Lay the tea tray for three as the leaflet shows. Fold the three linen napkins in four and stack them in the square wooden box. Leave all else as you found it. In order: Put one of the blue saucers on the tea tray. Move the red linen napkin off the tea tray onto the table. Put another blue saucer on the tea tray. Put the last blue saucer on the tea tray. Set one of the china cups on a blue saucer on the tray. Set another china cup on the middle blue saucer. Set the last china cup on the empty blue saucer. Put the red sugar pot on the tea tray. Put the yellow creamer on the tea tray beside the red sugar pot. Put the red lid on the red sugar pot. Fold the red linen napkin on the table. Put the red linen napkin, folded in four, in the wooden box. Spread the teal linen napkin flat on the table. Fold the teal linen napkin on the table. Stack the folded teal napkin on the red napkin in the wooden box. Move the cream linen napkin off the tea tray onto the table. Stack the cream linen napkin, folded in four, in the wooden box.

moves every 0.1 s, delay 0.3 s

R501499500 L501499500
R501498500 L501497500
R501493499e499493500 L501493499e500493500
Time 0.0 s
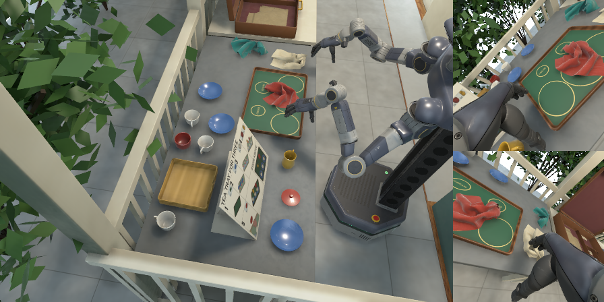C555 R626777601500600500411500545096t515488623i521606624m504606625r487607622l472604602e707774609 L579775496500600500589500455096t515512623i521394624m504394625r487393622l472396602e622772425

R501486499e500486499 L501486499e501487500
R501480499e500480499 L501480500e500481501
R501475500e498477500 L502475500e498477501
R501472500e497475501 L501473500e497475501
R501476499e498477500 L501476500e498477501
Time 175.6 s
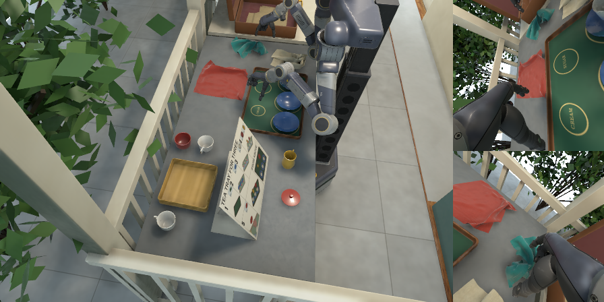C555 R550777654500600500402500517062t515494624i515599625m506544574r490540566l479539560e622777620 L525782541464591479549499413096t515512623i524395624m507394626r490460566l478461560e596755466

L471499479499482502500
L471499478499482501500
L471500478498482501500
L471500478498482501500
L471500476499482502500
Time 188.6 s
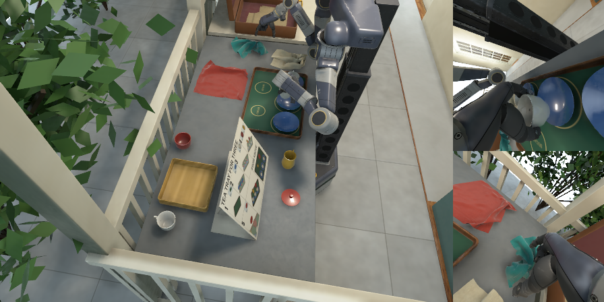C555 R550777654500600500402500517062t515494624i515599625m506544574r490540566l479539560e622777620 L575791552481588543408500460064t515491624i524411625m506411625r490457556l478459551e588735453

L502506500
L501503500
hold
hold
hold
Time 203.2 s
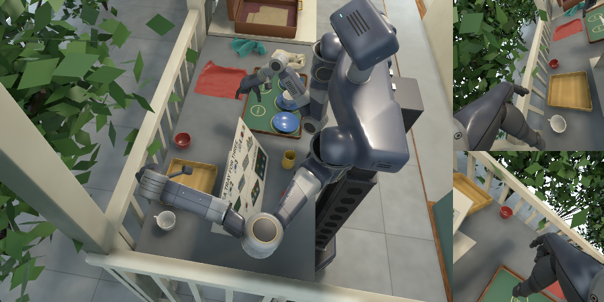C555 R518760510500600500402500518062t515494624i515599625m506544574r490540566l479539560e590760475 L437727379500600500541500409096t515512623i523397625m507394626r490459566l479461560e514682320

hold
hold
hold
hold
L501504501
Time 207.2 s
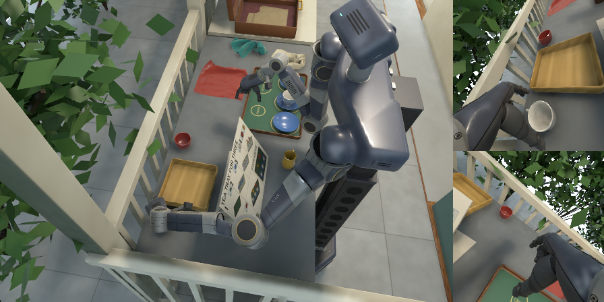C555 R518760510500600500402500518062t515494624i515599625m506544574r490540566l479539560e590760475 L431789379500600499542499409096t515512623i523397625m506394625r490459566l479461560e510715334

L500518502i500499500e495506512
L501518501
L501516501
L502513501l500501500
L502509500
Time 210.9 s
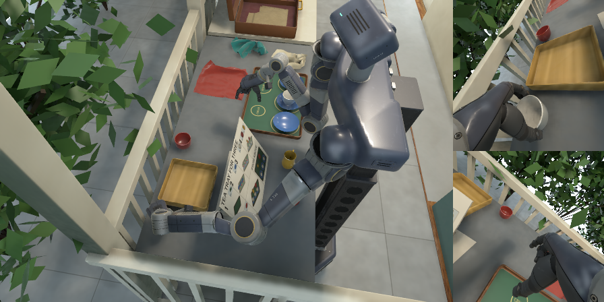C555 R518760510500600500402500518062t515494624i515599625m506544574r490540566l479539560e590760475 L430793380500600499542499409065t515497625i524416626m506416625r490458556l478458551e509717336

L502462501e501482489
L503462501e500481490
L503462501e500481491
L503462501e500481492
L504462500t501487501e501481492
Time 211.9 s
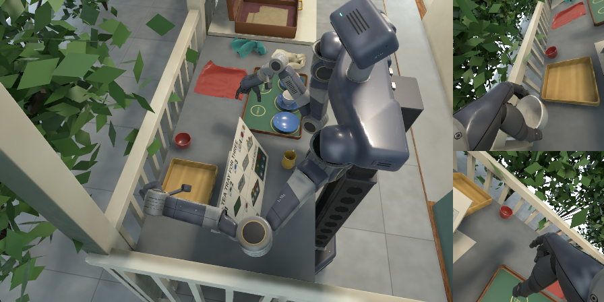C555 R518760510500600500402500518062t515494624i515599625m506544574r490540566l479539560e590760475 L433754380500600499542499409065t515497625i524416626m506416625r490457556l478458551e512696323

L513464499e506482493
Re499500500 L512466499e506484494
L510470499e505486496
L509477500e502488498
L506483500e503491498
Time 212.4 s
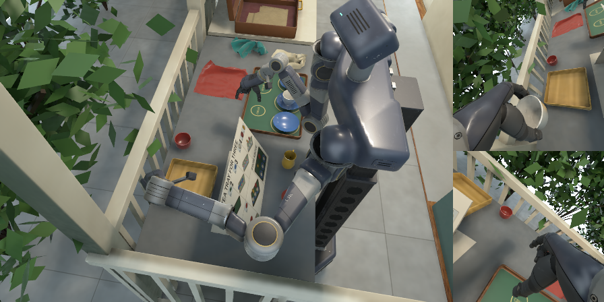C555 R518760510500600500402500518062t515494624i515599625m506544574r490540566l479539560e590759474 L439734379500600499542499409066t515497625i524416626m506416625r490457556l478458551e516686318

L504490501e502495499
hold
hold
hold
L501499500 B500498500
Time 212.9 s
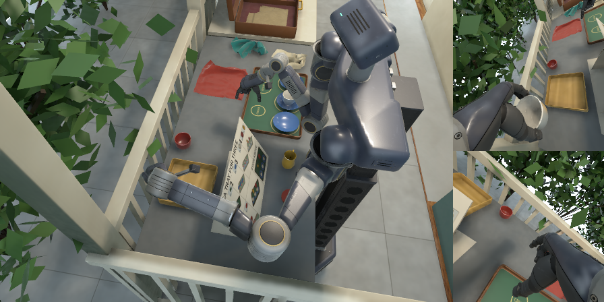C555 R518760510500600500402500518062t515494624i515599625m506544574r490540566l479539560e590760475 L442727379500600499542499409066t515497625i524416626m506416625r490457556l478458551e517682317

B500493500
B500486500
B499478501
B499470501
B499463501
B499457501
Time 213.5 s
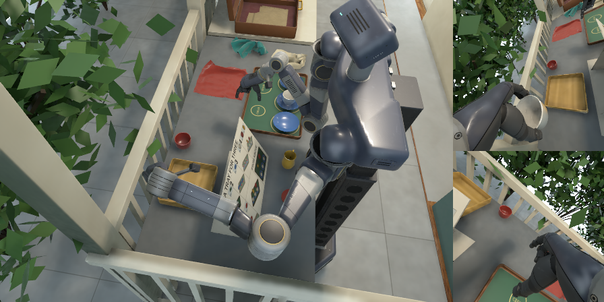C555 R518760513500600500402500518062t515494624i515599625m506544574r490540566l479539560e591760480 L442727382500600500543500409066t515497625i524416626m506416625r490457556l478458551e519682323

B498451501
B498446501
Lt502487500i499507499 B498441501
B498437501
B498434501
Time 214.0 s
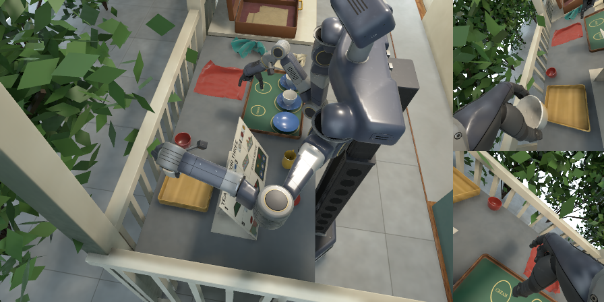C555 R524760539500600500402500518062t515494624i515599625m506544574r490540566l479539560e596760505 L448727407500600499543499410066t515497625i524416626m506416625r490457556l478458551e524682347

B498432501
B498431501
Lt499487501 B498430502
B498430502
B498431501
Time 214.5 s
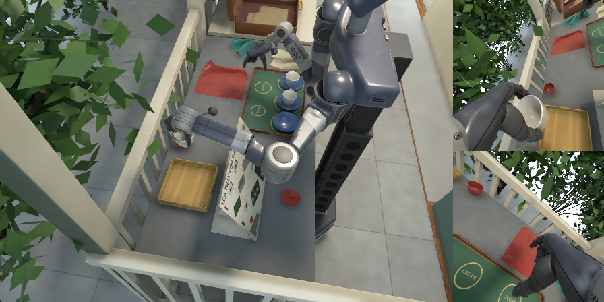C555 R530760571500600500402500518062t515494624i515599625m506544574r490540566l479539560e603760540 L455727439500600499543499410065t516497625i523417625m506416625r490457556l478458551e532682382

B498433501
B498435501
B498439501
B498443501
B498448501
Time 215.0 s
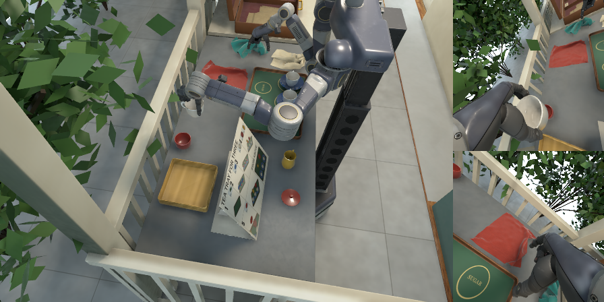C555 R538760612500600500401500517062t515494624i515599625m506544574r490540566l479539560e610760577 L463727479500600499544499410066t515497625i523417625m506416625r490457556l478458551e540682419

B499454501
B499460501
B499467501
B499474501
B500481500
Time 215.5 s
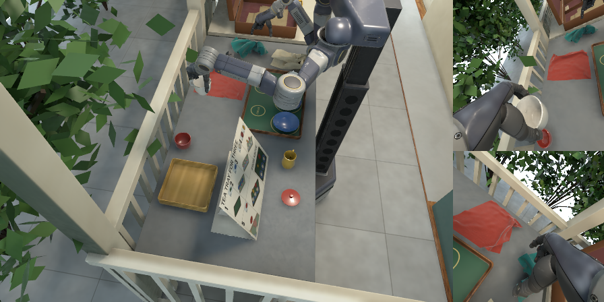C555 R543760637500600499401500517062t515494624i515599625m506544574r490540566l479539560e615760604 L469727504500600499544499410066t515497625i523417625m506416625r490457556l478458551e546682446

B500488500
hold
hold
hold
R501502499e499503500 L501502499
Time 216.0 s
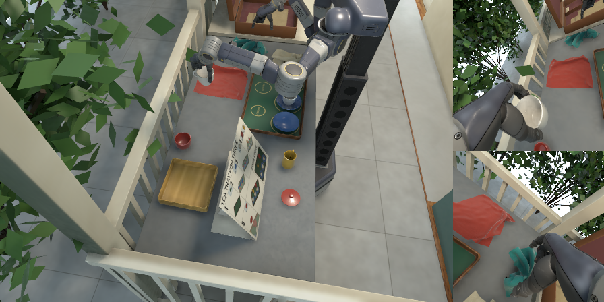C555 R544760648500600499401500516062t515494624i515599625m506544574r490540566l479539560e617760613 L471727515500600499544499410066t515497625i523417625m506416625r490457556l478458551e548682455

R501509501e499509500 L502508501e499510501
R502518503e500516500 L502516503e499517501
R502524502e503520500 L501522502e499522501
R501525500e504521500 L501524501t499486500i500506500e499524501
R501522500e501521500 L501522500e499522501
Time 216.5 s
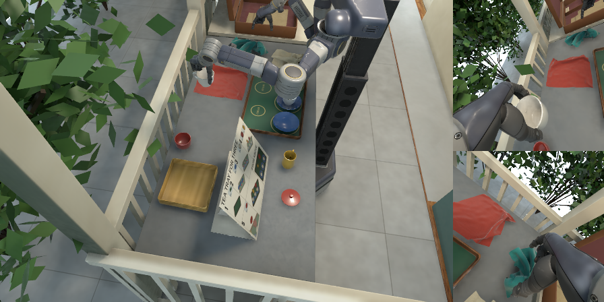C555 R544763647500600500401500516062t515494624i515599625m506544574r490540566l479539560e617764613 L471730514500600499544499410066t515497625i523417625m506416625r490457556l478458551e548686454

R501520500e498521500 L502519500e499520501
R501517500e495521501 L502516500e499519501
R501511501e492518502 L502510501e499514501
L501502501
hold
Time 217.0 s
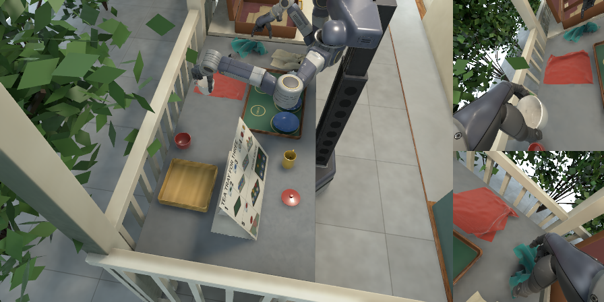C555 R544776647500600500401500516062t515494624i515599625m506544574r490540566l479539560e618775613 L471744514500600499544499410065t514497625i524416625m506416625r490457556l478458551e548698454

hold
hold
hold
L506502502500502500500
L512506503500504500500
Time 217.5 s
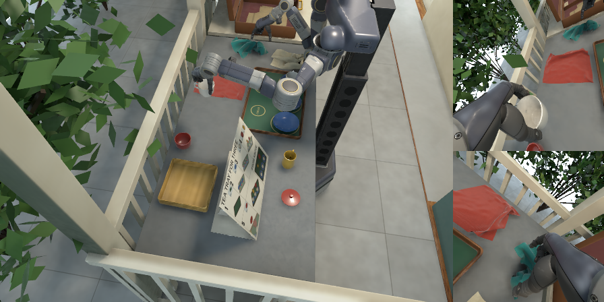C555 R544777647500600500401500516062t515494624i515599625m506544574r490540566l479539560e617777613 L471744514500600499544499410065t514497625i524416625m506416625r490457556l478458551e548699454

L520511504500508500500
L527515506500511500500
L534520508500513500500t501487501e512513492
L538523509500515500500e513513492
L539523509500516500500e513515493
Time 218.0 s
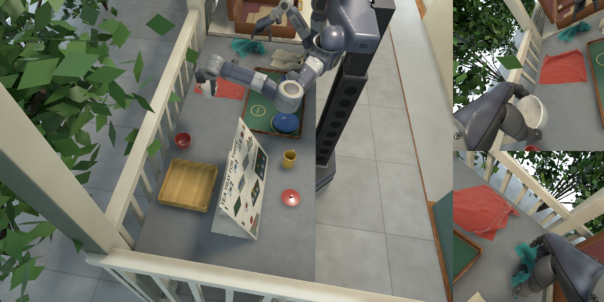C555 R544777647500600500401500516062t515494624i515599625m506544574r490540566l479539560e617777613 L477748515500600499536499407065t514497625i524416625m506416625r490457556l478458551e551703452

L540523509500517500500e513517494
L540522507500517499500e514516494
L540520505500516499500e512514496
L539517503500517500500e514513495
L539516502500517500500e513511496
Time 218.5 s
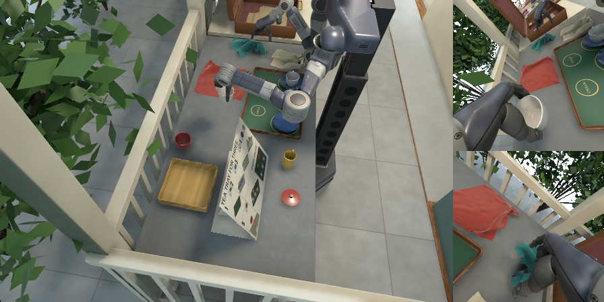C555 R544777647500600500401500516062t515494624i515599625m506544574r490540566l479539560e617778613 L500762519500600499504499400065t515497625i524416626m506416625r490457556l478458551e559712448

L539514501500517499500e512507496
L539514500500517499500e513507496
L539514500501516500500e515508496
L539513500500516500500e513506497
L539513500500517499500e510505498
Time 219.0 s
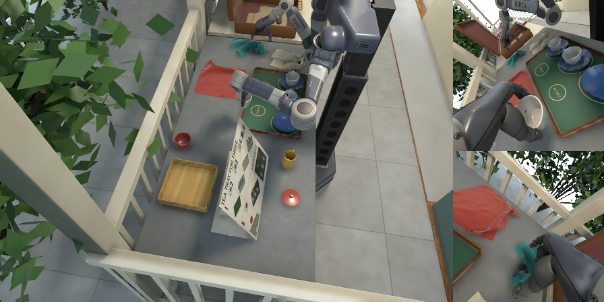C555 R544777647500600500401500516062t515494624i515599625m506544574r490540566l479539560e617777613 L521772520500600499472499404065t515497625i524416626m506416625r490457556l478458551e567717445

L539514500500517499500e510505498
L538514499500517500500e510506499
L539513499500517500500e511504498
L539513499500516500500e509502499
L538513498500516500500e508501499
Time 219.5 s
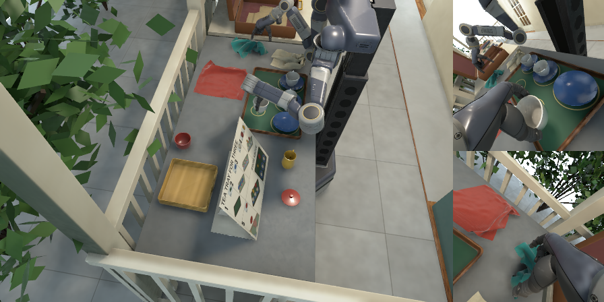C555 R544778647500600500401500516062t515494624i515599625m506544574r490540566l479539560e617777613 L540779519500600500446500416065t515497625i524416626m506416625r490457556l478458551e574721443

L537512497500517499500
L537512497499517499500
L534513498499515500500
L528514498500512500500
L520514498500509499500
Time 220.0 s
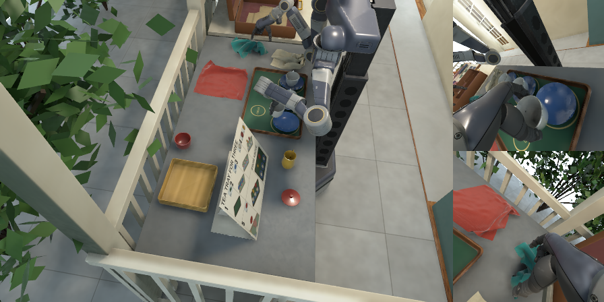C555 R544777647500600500401500516062t515494624i515599625m506544574r490540566l479539560e617778613 L560787517500600500422500438065t515497625i524416626m506416625r490457556l478458551e579722442

L513512499500505499500
L507509500500502500500
L503506500
L501503500
hold
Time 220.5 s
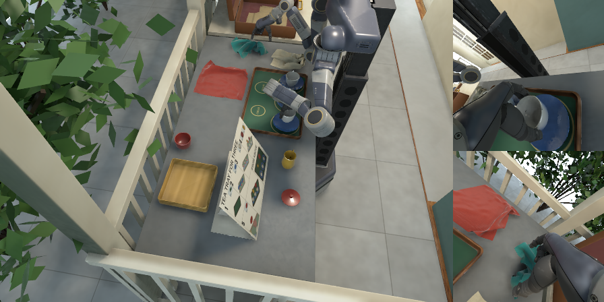C555 R544777647500600500401500516062t515494624i515599625m506544574r490540566l479539560e616778613 L572794516500600500412500453065t515497625i524416626m506416625r490457556l478458551e580724442

hold
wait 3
L501500501t502486500i498507499
hold
hold
hold
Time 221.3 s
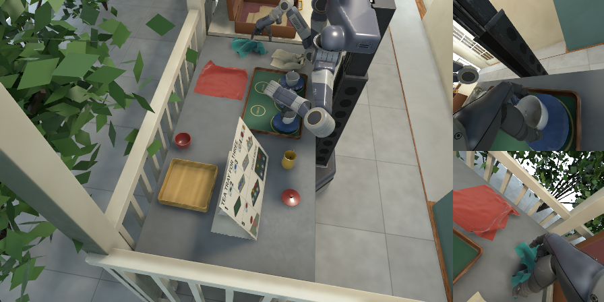C555 R544777647500600500401500516062t515494624i515599625m506544574r490540566l479539560e617778613 L572796516500600499412500453065t515497625i524416625m506416625r490457556l478458551e580724443

L501500501t499487501i500507500
L501502501
L500504500
L500505500
L500506500
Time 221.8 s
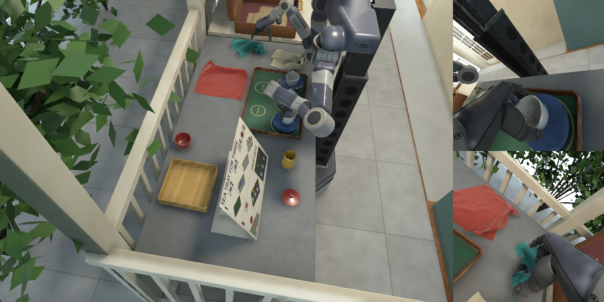C555 R544777647500600500401500516062t515494624i515599625m506544574r490540566l479539560e617778613 L572796516500600499412500453066t516497625i524416625m506416625r490457556l478458551e580725443

L500506500
L500506500
L500505500
L500503500
L500502500t499486500
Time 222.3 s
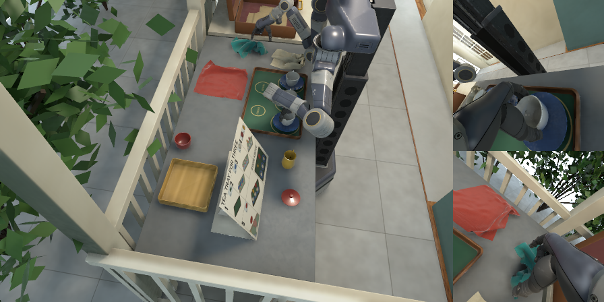C555 R544777647500600500401500516062t515494624i515599625m506544574r490540566l479539560e617778613 L571800516500600500412500453066t516497626i524416625m506416625r490457556l478458551e580726443

hold
hold
hold
hold
L501501501t500493501i500503500m500504500
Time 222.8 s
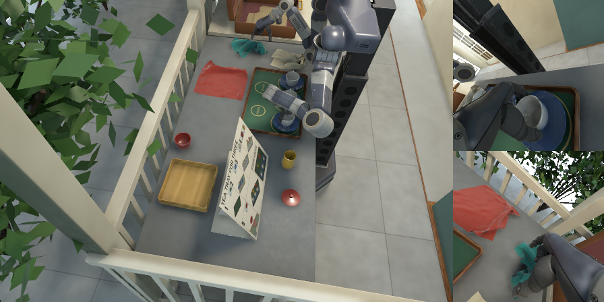C555 R544777647500600500401500516062t515494624i515599625m506544574r490540566l479539560e617778613 L571801516501600500412500453066t515497625i524416625m506416625r490457556l478458551e580727444

Lt500501500i500501500m500501500
Lt500501500i500498500m500498500
Lt500502500i500497500m500497500
L501501500t500503500i500496500m500496500
Lt500508499i500488500m500488500r500501502l500501501
Lt500512498i500485500m500485500r500504504l501502505
Lr500501505l500501503
Lt500504499r500501503l501502503
Lt500498501r500499504l501502503
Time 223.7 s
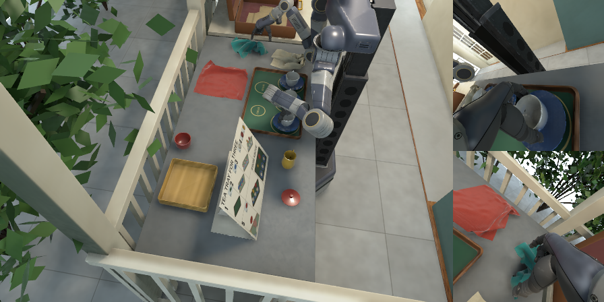C555 R544777647500600500401500516062t515494624i515599625m506544574r490540566l479539560e616778613 L571801516500600499412500453083t515504625i524406626m506407625r490457557l478459552e580727444

Lt500497501
Lr500499503l500500502
Lr500500502l500500501
Ll500500501
Lr500501501l500500501
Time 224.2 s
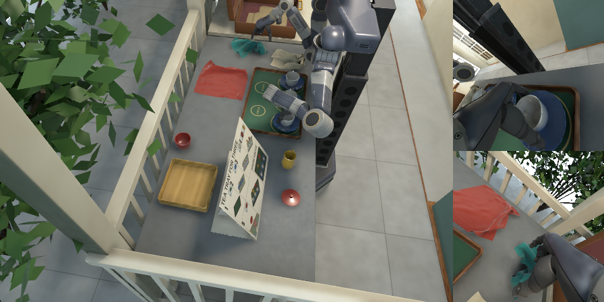C555 R544777647500600500401500516062t515494624i515599625m506544574r490540566l479539560e617778613 L571801516500600499412500453096t515509624i524398625m507398625r490459563l479462558e580727444

L501497500i500499500m500499500r500501501
L500494500l500499501
L500488500t500502499i500498499m500498500r500501501
L500480500i500499500r500500501e498488497
L500476499t500503499i500497499m500497500
L500476499
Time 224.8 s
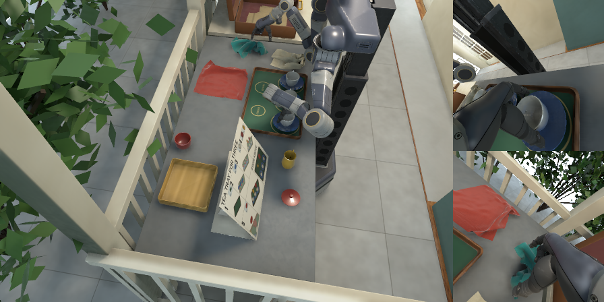C555 R544777647500600500401500516062t515494624i515599625m506544574r490540566l479539560e617778613 L571798516500600499412500453096t515509624i524397625m507397625r490460566l478461559e580726443

L501479500t500502500m500498500
L501485500
L500492500
hold
L501499500
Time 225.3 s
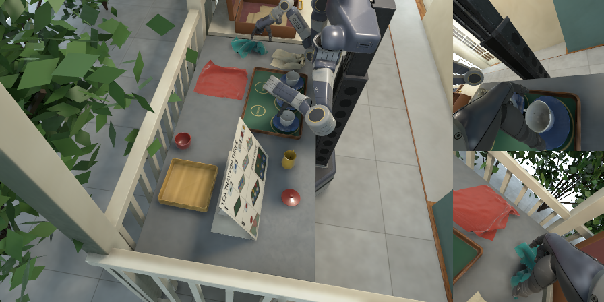C555 R544777647500600500401500516062t515494624i515599625m506544574r490540566l479539560e617777613 L570787515500600499412500453096t515513623i524394624m507394625r490460566l478461560e580719441

hold
hold
L499499502500498501500
L497498503501496501500
L494496505501492501500
L490495507501488502500
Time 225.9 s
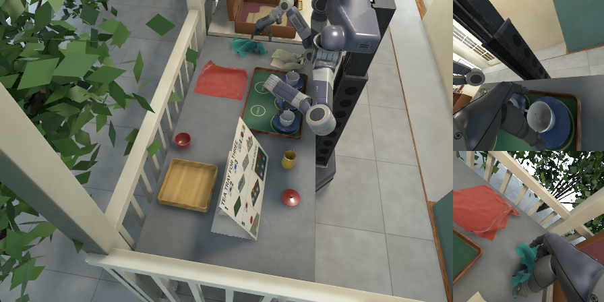C555 R544777647500600500401500516062t515494624i515599625m506544574r490540566l479539560e617777613 L570786515500600499413500452096t515512623i524394624m507394625r490460566l478461560e580719441

L488494509502485502500
L486493510502483502500
L485493510502482503500
L485493510502482503500e510501499
L486493511502482503500
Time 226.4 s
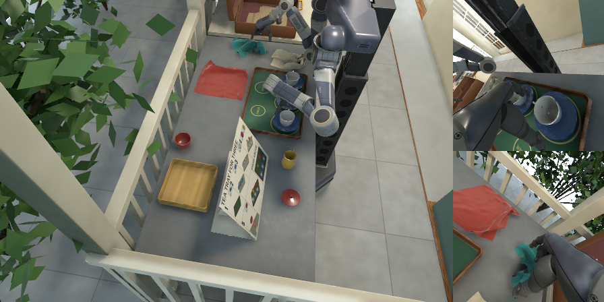C555 R544777647500600500401500516062t515494624i515599625m506544574r490540566l479539560e617777613 L564783520497600502426499432096t515512623i524394624m507394625r490460566l478461560e585721441

L485493511502482503500
L485493511502482503500
L486492510502482503500
L485493509502483503500
L484495509502483503500
